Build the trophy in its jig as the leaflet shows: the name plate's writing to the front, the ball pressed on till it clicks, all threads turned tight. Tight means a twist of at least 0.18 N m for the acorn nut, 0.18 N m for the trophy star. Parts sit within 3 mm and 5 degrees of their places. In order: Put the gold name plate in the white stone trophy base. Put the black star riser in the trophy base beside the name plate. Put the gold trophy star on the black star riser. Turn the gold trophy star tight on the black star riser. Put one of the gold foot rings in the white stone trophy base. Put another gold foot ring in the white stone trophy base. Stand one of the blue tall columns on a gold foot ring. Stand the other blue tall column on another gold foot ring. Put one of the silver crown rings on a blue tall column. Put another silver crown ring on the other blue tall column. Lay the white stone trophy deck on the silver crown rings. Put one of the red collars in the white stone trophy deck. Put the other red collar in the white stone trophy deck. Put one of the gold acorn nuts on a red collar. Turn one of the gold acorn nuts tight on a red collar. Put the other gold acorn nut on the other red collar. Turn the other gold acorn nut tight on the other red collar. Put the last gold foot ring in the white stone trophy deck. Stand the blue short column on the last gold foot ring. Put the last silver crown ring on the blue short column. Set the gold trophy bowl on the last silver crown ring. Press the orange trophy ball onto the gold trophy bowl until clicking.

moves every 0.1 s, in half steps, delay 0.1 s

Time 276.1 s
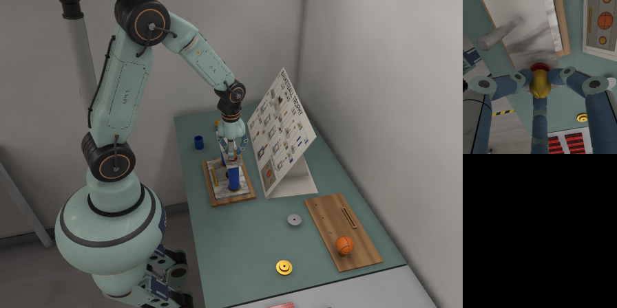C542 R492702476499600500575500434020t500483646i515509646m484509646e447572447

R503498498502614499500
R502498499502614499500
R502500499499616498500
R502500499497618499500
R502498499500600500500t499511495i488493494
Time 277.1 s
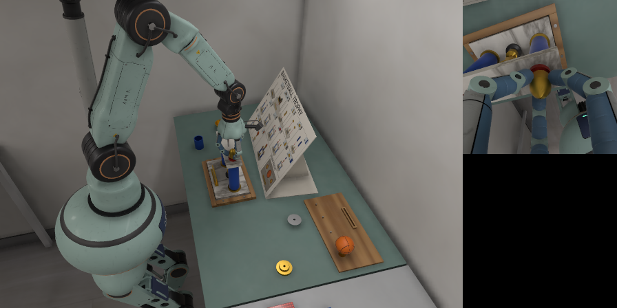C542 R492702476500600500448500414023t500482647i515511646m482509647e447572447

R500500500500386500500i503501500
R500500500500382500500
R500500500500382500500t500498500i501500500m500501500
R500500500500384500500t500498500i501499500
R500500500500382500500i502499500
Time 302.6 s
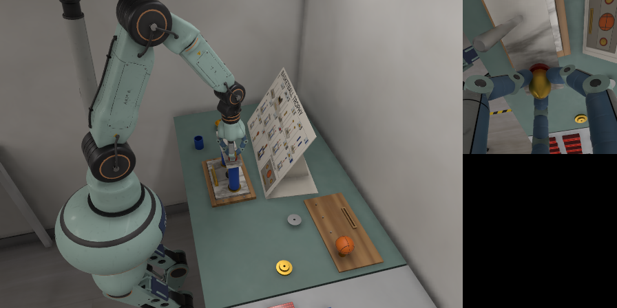C542 R492703476499600499582500443019t500482645i517507645m486510645e448572447

hold
hold
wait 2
Ri472492483m520481484
R500500500500508500500
R500500500500520500500
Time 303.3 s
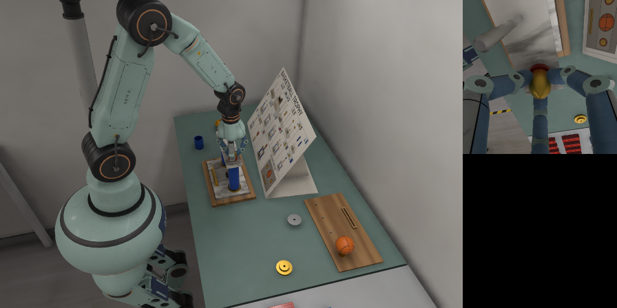C542 R492703476499600499583500445019t500482645i516508645m486509645e448572447

R500500500500520500500
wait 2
Rt500513494i479493489m516487490
Rt500504499i493498498m504495498
Rt500499500i501501500m499500500
Rt500498500i502501500m498501500
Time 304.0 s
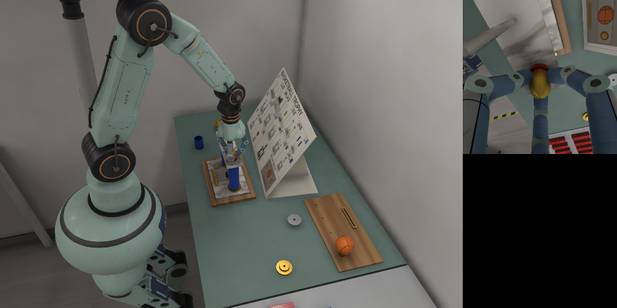C542 R492703476499600500578500437021t500481645i517508645m486510645e448572447

hold
hold
Ri499501500
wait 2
R500480500t500493500i506504500m493503500
R500460500t500481500i513508501m485507501
R503448493500496500500t500484501i513509501m485507501
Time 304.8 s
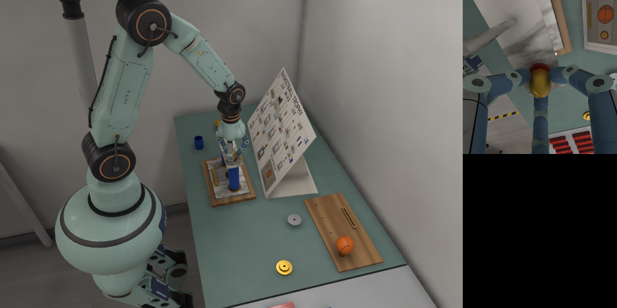C542 R492702476499600499578500437027t500478645i519510645m483511645e447572446

R509448484500492500500
R518462463500484500500m495503501
R529486439500472500500i502501500
R541510414498456501500
R548530400498440501500m499500500
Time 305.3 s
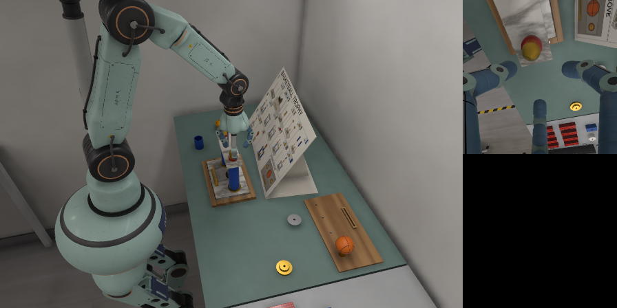C542 R496691468500600500585500448058t500462646i532519646m468519647e440568440

R548542397500428500500
R549548394499418498500
R546552396499414498500
R543554403499414498500
R544554405499414498500
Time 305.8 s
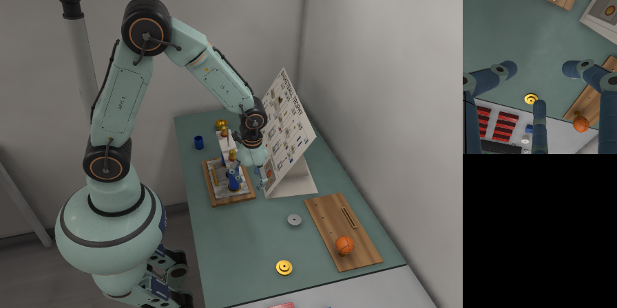C542 R508702440499600501599501514059t500462646i532519646m467519647e453573434

R544556405497414499500
R544560405497416499500
R544564402499416498500
R543564403499426498500
R538560411499438498500
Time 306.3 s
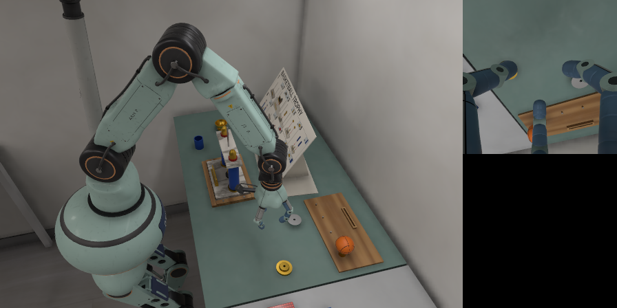C542 R520718414499600501558500582059t500462646i532519646m467519647e471585423

R534554426499452498500
R527546440499468498500
R518536459497480499500
R512528475497490499500
R507514488499496498500
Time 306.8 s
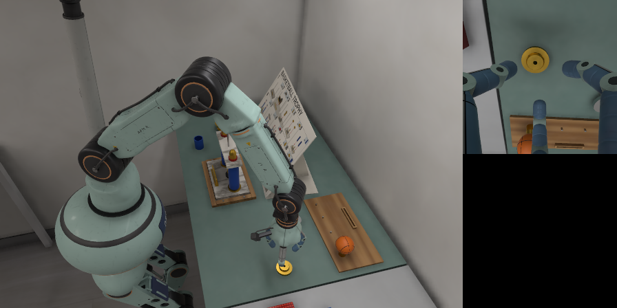C542 R528731395499600500521500598059t500462646i532519646m467519647e482598412

R502504496
R500500500499500498500
hold
R500504500
R501524502
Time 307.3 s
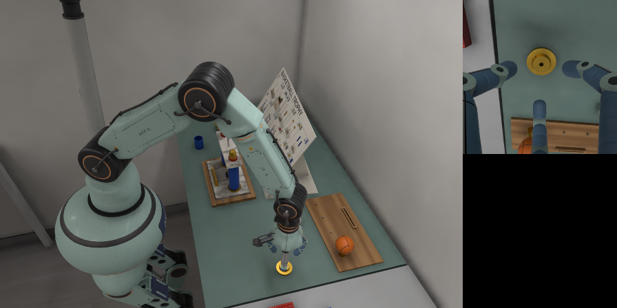C542 R529733393500600500519500598059t500462646i532519646m467519647e483600411

R503544505
R503558505
R504560502
R501550502
R501532502t500504500i496498500m505498500
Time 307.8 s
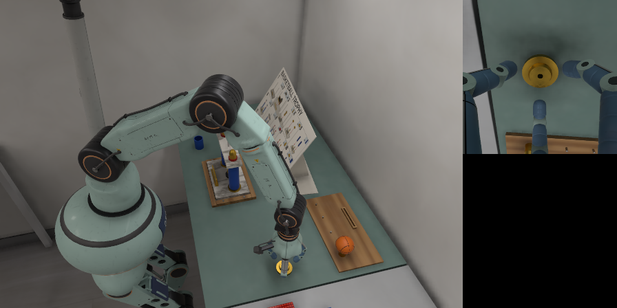C542 R530745394499600500519500598059t500462646i532519646m467519647e488608410

R498518501
R500508500t500504500i496498500m505498500
Rt500504500i496498500m504498500
Rt500504500m504498500
R497506499t500504500i496498500m504497500
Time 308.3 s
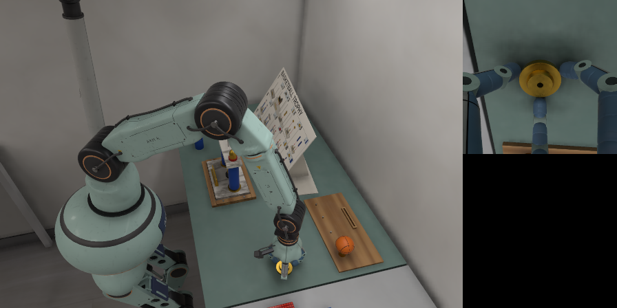C542 R530749394500600500520500598052t500467646i530517646m471517647e490611409

Rt500504500i496498500m504497500
Rt500504500m504498500
Rt500501500i498499500m502499500
R499504498t500503499i495497498m506497498
R498488501
R497466502t500505498i494496498m507496498
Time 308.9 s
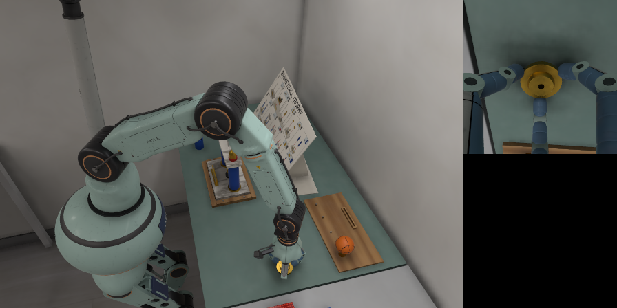C542 R530749394500600500520500598046t500471647i527516646m473516647e490611409

R495436513
R491416526
R482408548t500504499
R476408567500502500500
R469414579
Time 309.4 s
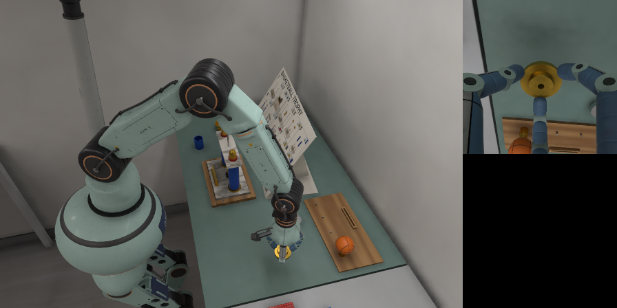C542 R528732400500600500520500598045t500471646i527516646m474515646e481597415

R467420586
R465424594501502502500
R464430597
R463434598501502502500
R462436601501502502500
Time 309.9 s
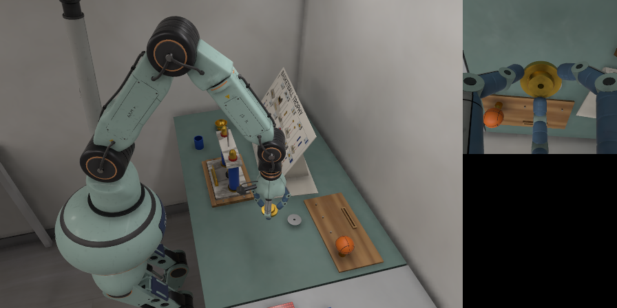C542 R519710424501600499521501598045t500471646i527516646m474515646e464580429

R462440604501502502500
R462442604501502502500
R461444606501504502500
R458446606
R458450606
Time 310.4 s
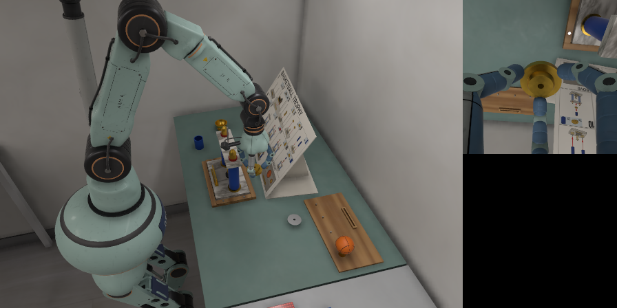C542 R508693452501600498524501597045t500471646i527516646m474515646e447571437

R461452606503502501500
R463456605
R464460600
R469470582
R474478569
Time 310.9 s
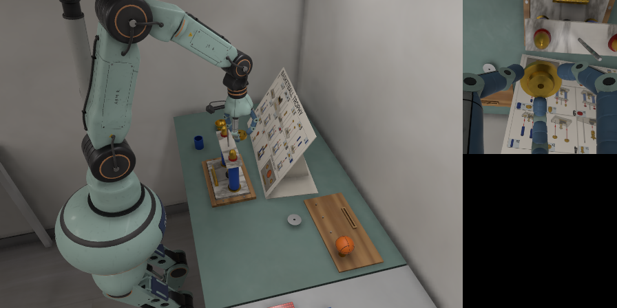C542 R498681480501600499525501597045t500471646i527516646m474515646e438568442

R481486554502502503500
R488496535
R495500518
hold
hold
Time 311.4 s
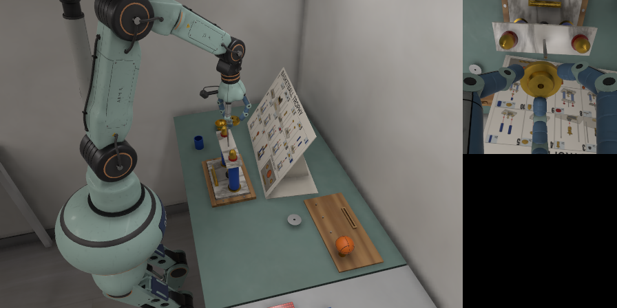C542 R493677493500600499526501597045t500471646i527516646m474515646e438568445

hold
R498500501
R496502501m505496499
R493504500
R490506500
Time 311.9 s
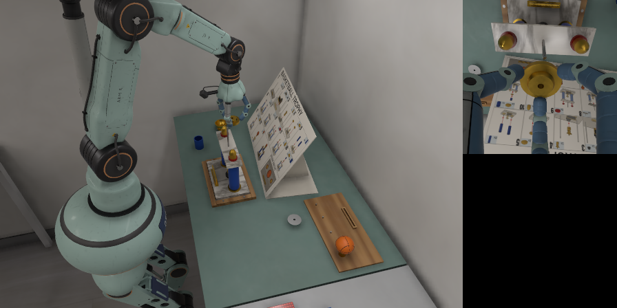C542 R493678493500600499526501597045t500471646i527516646m474515646e438568445

R491504501502500499500
R493504500
R492504498
R490506500
R491506501
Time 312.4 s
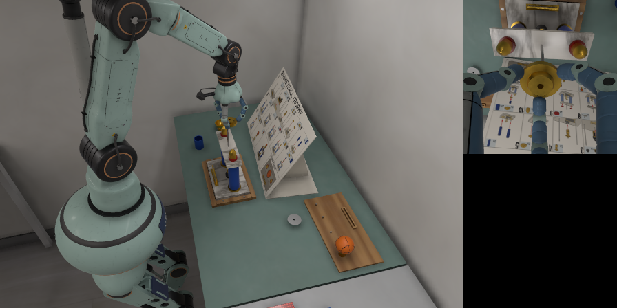C542 R490679493500600500526500597045t500471646i527516646m473515647e437568445

R493506500
R494506499
R496508501
R497508499
R498510501
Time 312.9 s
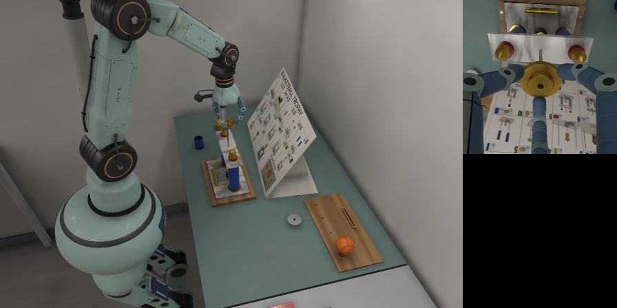C542 R488681493500600500526500597045t500471646i527516646m473515647e437568445

R500510500
R500508500
R500508500
R500508500
R500508500
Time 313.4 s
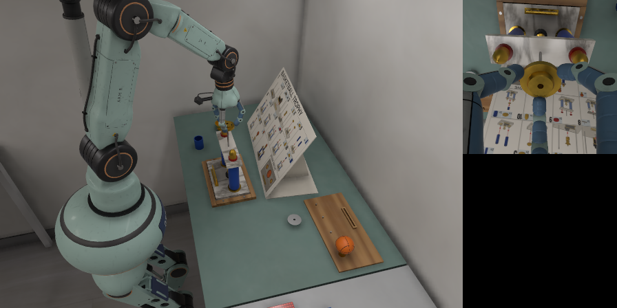C542 R488683493500600500526500597045t500471646i527516646m473515647e438568446

R500508500
R500508500
Ri496497500m506497498
hold
hold
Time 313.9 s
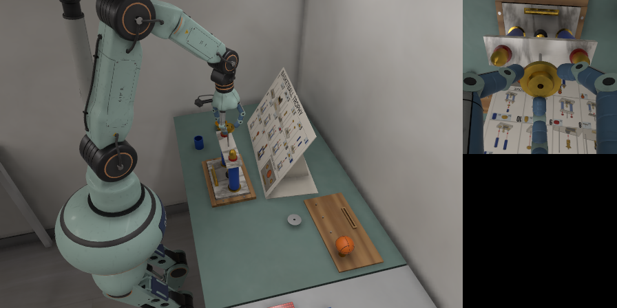C542 R488685493500600500526500597045t500471646i527516646m473515647e438569446

R500520500i495496498
R500544500
R501560502
R501568502
R500562500
